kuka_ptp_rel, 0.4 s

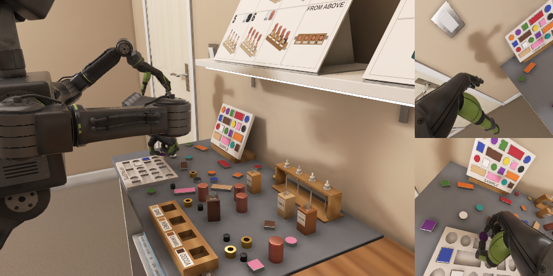R joints 84 -7 -94 92 -125 91 -61, 409 161 37, -10 20 -97, 96 -25 -15, 11, tips 18 28 106, 18 65 107, 6 45 63, -10 43 56, -22 41 51. L joints 55 72 -23 99 73 -89 15, 480 449 215, 1 0 -100, -100 0 -1, 96, tips 15 12 123, 21 -106 124, 4 -106 125, -13 -107 122, -28 -104 102. Torso joints 314. Base. Camera 126 -876 448, 38 87 -31, 91 -42 -4

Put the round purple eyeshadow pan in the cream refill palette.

R: PTP_REL {A1 -3.93, A2 -5.74, A3 0.82, A4 -5.93, A5 -3.53, A6 1.14, A7 -0.82}
R: GRIP(0.0)
L: PTP_REL {A1 0.26, A2 -0.18, A3 -0.09, A4 0.00, A5 -0.14, A6 -0.23, A7 0.06}
